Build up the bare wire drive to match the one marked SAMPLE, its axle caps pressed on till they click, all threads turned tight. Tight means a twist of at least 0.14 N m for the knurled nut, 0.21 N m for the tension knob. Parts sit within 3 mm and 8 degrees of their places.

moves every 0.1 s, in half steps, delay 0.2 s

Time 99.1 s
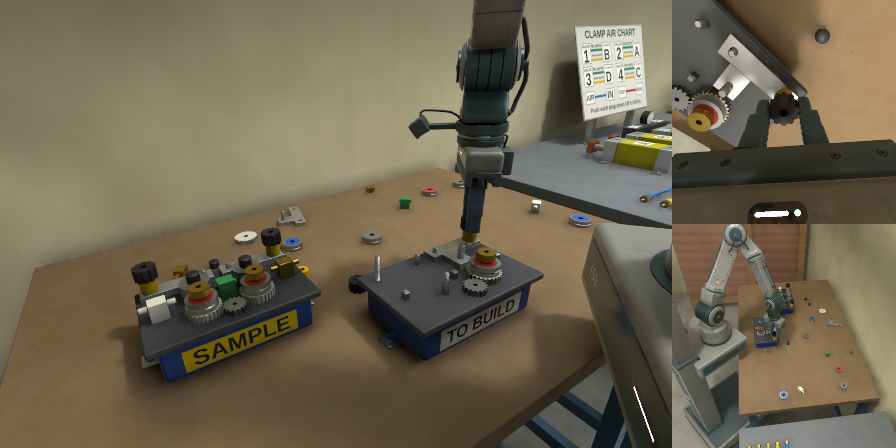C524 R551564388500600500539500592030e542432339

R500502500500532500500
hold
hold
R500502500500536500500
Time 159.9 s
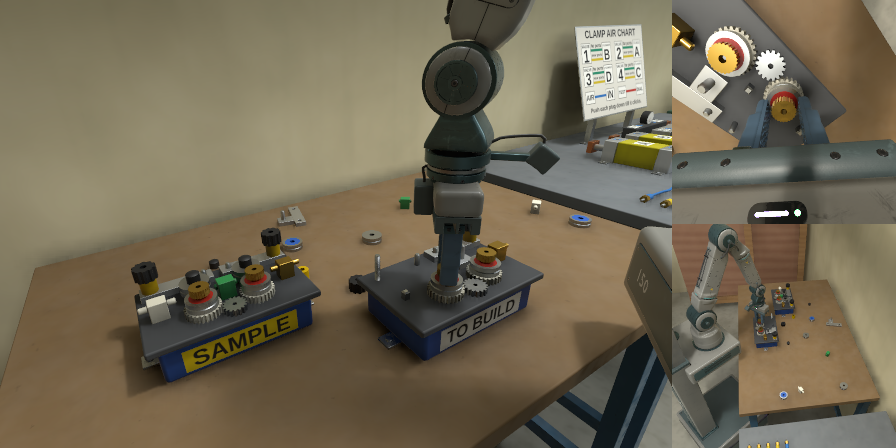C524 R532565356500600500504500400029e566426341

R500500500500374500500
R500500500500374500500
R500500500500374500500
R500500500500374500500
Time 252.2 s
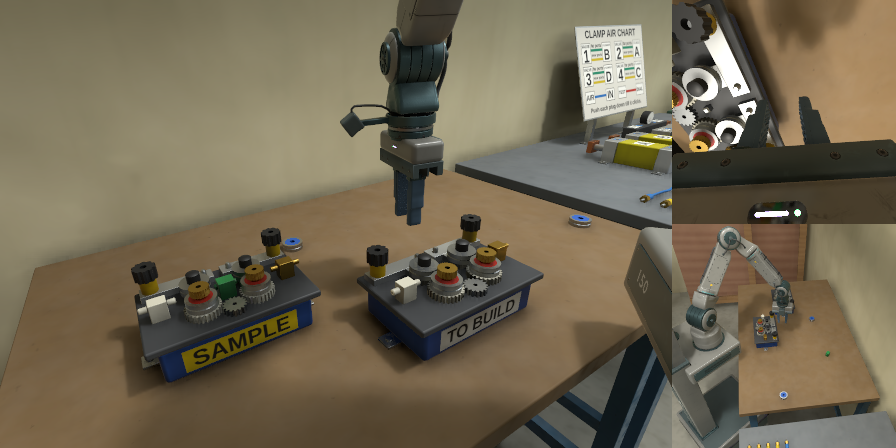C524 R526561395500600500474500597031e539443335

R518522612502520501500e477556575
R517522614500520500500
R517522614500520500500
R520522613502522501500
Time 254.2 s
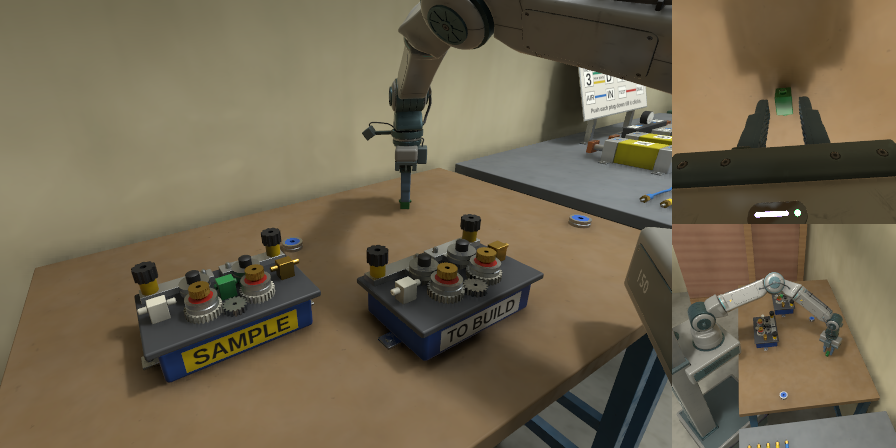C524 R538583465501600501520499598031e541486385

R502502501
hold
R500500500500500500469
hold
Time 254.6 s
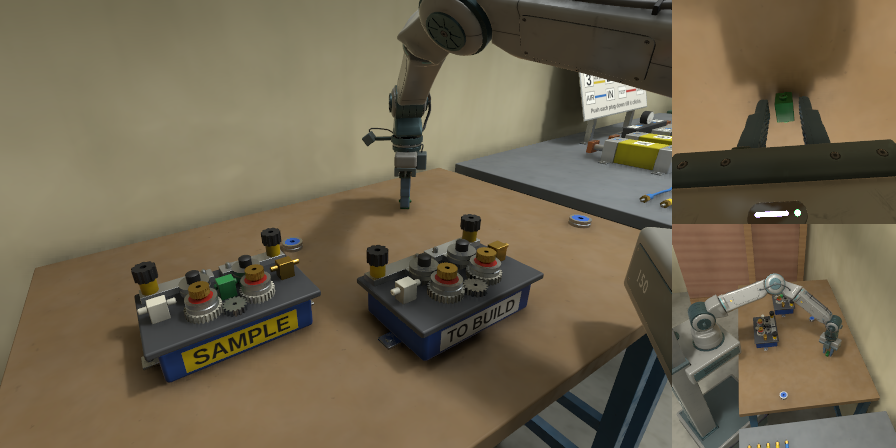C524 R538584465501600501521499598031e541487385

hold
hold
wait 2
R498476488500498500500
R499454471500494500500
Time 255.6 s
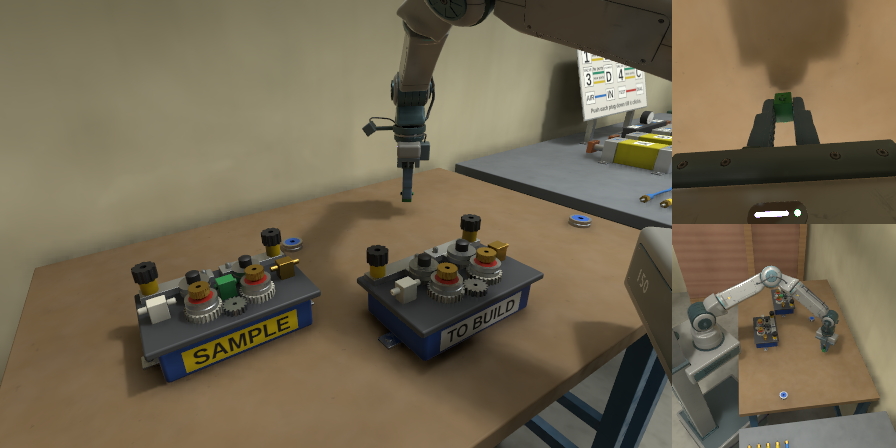C524 R538576454500600501513499599018e538475375

R503472390498476499500
R503474390498476499500
R503474390498478499500
R502472392499478497500
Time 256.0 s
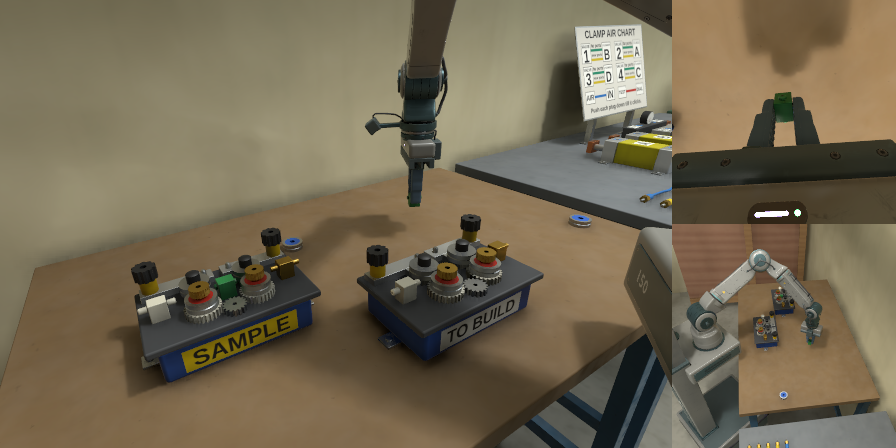C524 R538570432500600501497499600018e537458360

R502472392499476497500
R502472392500476500500
R502474392500478500500
R502474392498478499500e530448424
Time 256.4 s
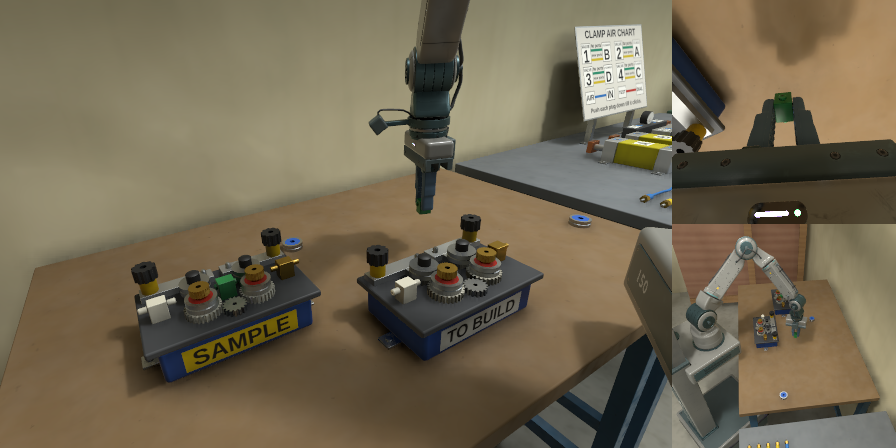C524 R538565410500600501480499598018e541445345

R502474392498476499500e534452425
R500474392498476499500
R503476390498478499500
R500484392500478500500
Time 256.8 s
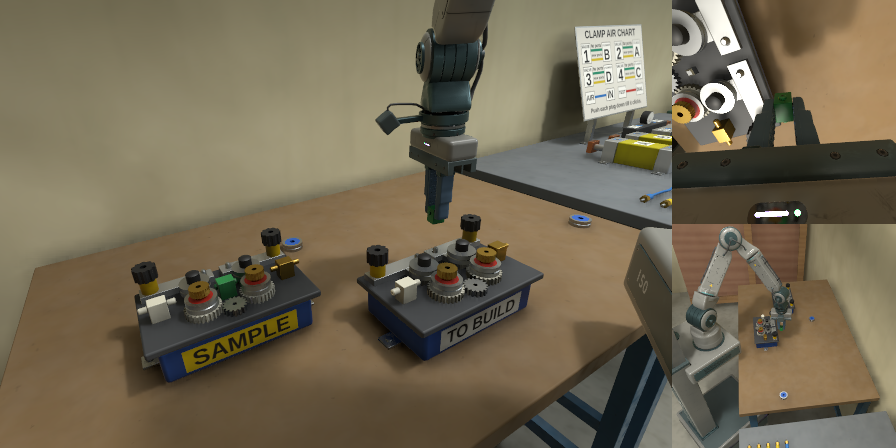C524 R538559388500600501464499593018e548434330

R501502400500478500500
R502522414498482499500
R500534448498490499500
R500534480
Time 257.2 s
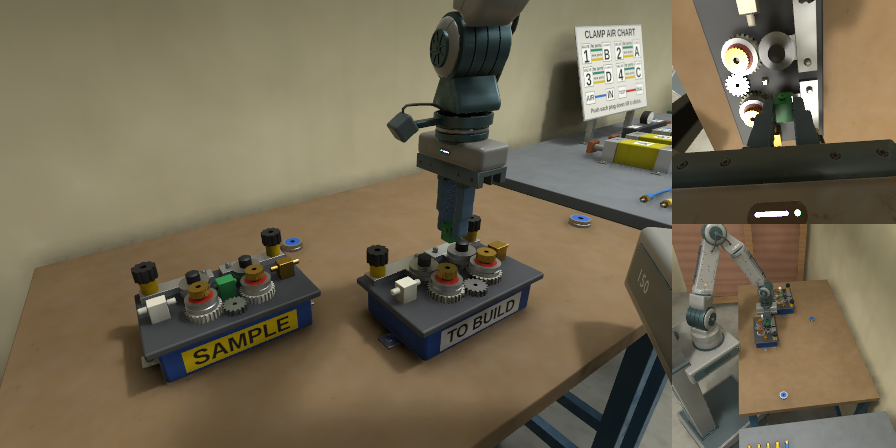C524 R538559367500600501451499587018e556428320

R501522498
hold
hold
R500500500
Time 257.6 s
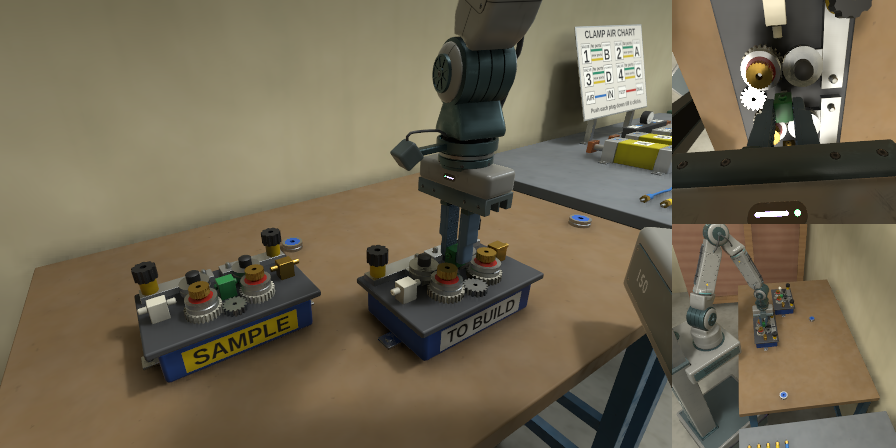C524 R538564365500600501450499587018e553430321

R500502500
R500508500
R500514500
R501518503
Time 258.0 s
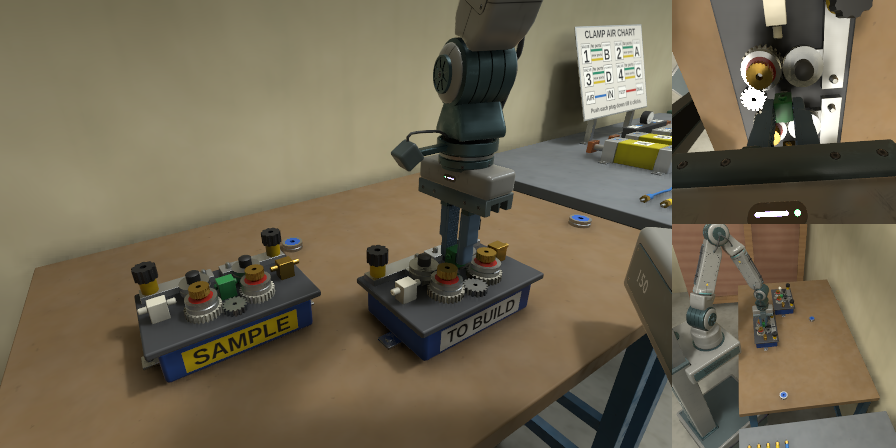C524 R538565365500600501450499587018e553430321

R499516502
R500516500
R500516500
R500512500
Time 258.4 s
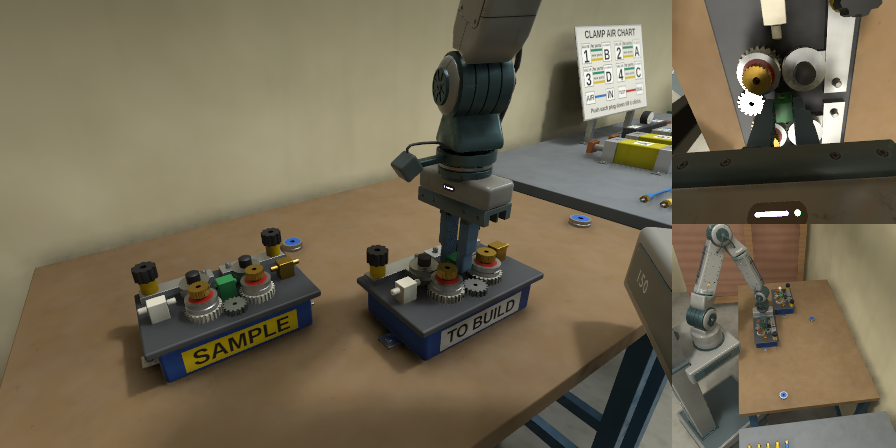C524 R538568365500600501450499587018e550432324

hold
hold
R501502498500500500510
R501502498500500500505
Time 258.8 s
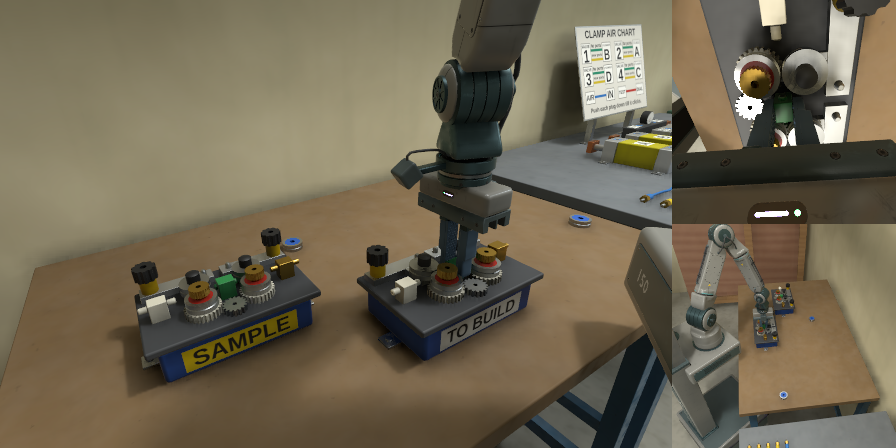C524 R538570365500600501450499587018e549433325

hold
hold
hold
hold
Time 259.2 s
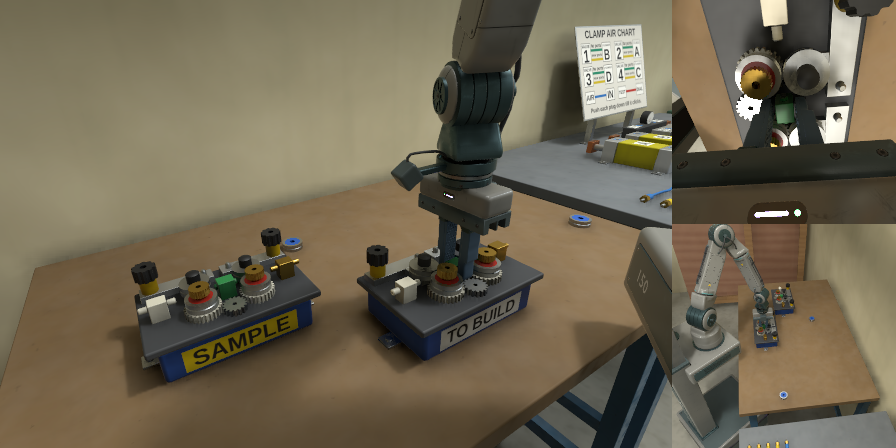C524 R538570365500600501450499587023e549433325

hold
R499470502
R499440502
R500412500
R501400498
R500396500
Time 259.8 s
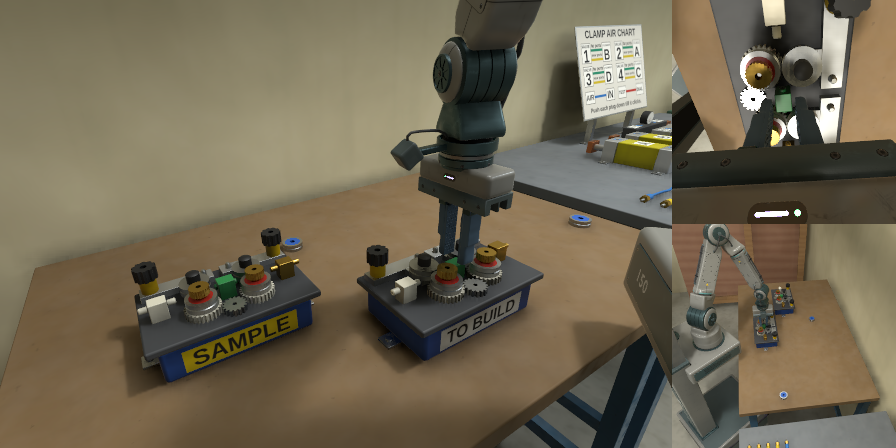C524 R538559365499600501450499586023e557428319

R502402501501500498540
R501426503501500498540
R501452503501500498540
R500476500500500500540
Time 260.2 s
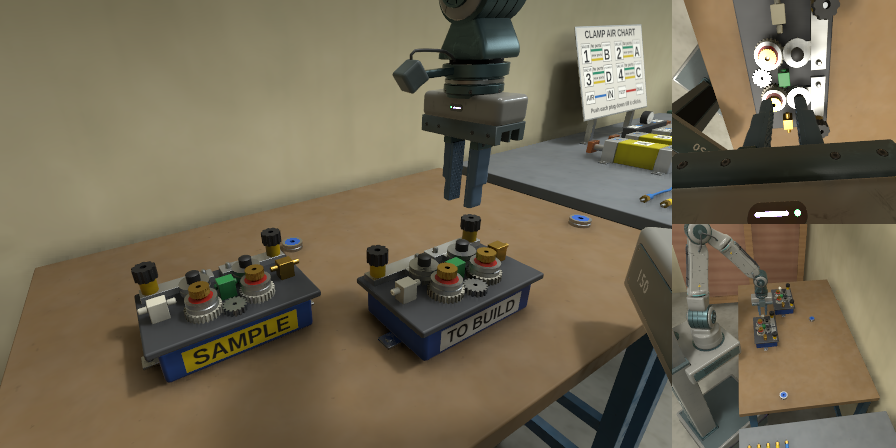C524 R538540365499600501450499586051e575420313

R500492500500500500540
R500500500498500499540
R500500500498500499512
R500500500500500500500
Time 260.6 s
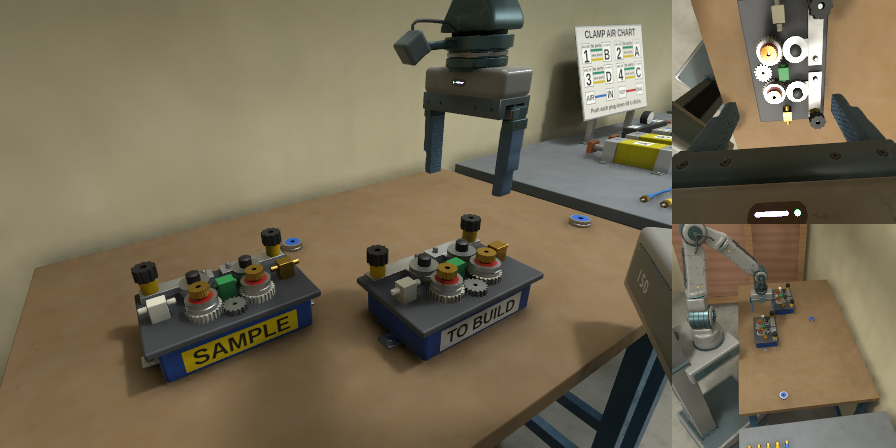C524 R538537365500600501450499586106e578419314

hold
hold
R498500499
hold
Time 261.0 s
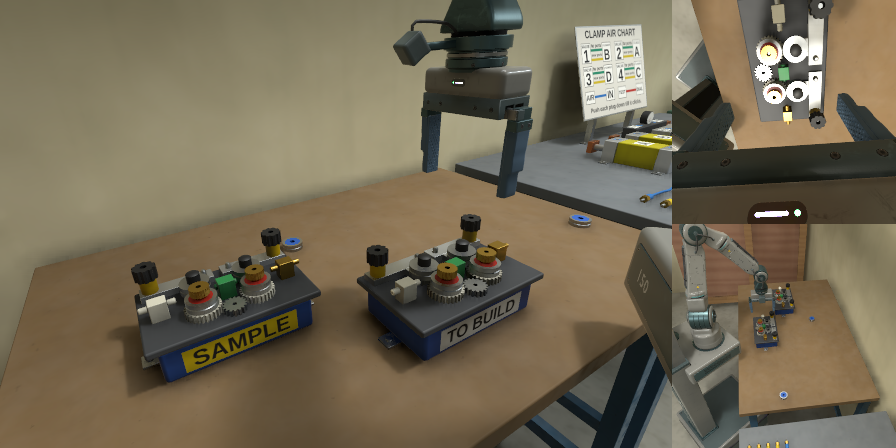C524 R538537365500600501450499586110e579419314

hold
hold
hold
hold
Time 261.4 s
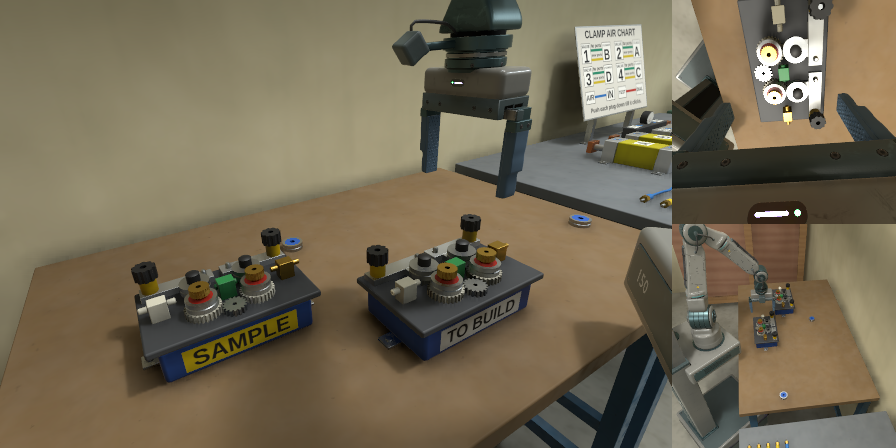C524 R538537365500600501450499586110e578419314

hold
hold
hold
hold
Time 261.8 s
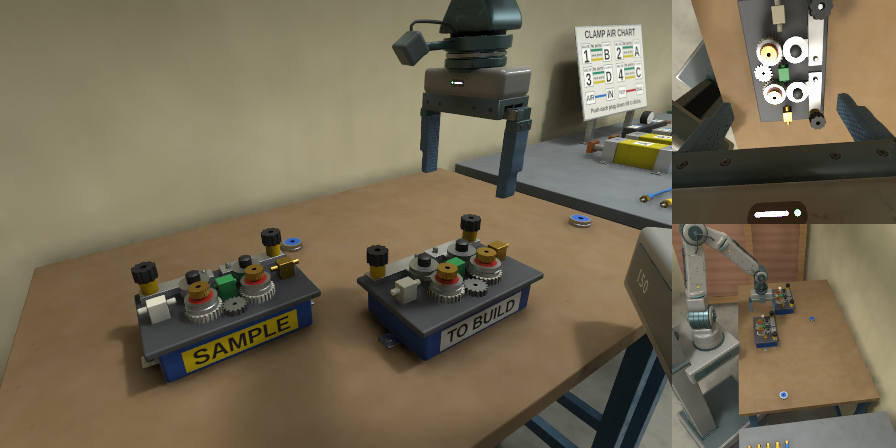C524 R538537365500600501450499586110e578419314

done
